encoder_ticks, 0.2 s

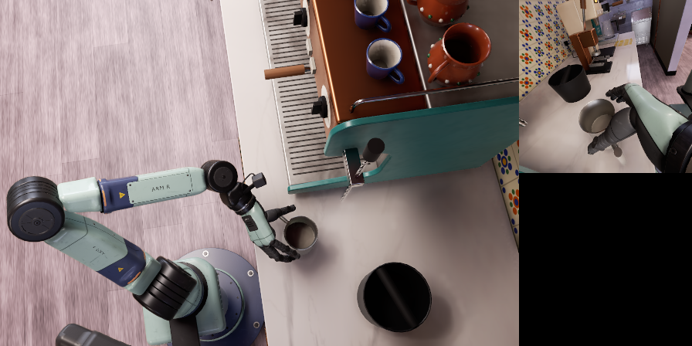R joints 135 -40 72 130 -25 54 157, 88 -331 111, -12 -76 -64, -99 16 0, 96, tips 15 -12 123, 21 106 124, 4 106 125, -13 107 122, -28 104 102. Camera -90 -236 1296, 28 -4 -96, -19 -98 -2
3584,1592,2864,3530,1759,2660,3829,96,15,-12,123,21,106,124,4,106,125,-13,107,122,-28,104,102

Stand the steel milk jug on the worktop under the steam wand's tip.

3656,1576,2913,3533,1780,2610,3825,96,15,-12,123,21,106,124,4,106,125,-13,107,122,-28,104,102
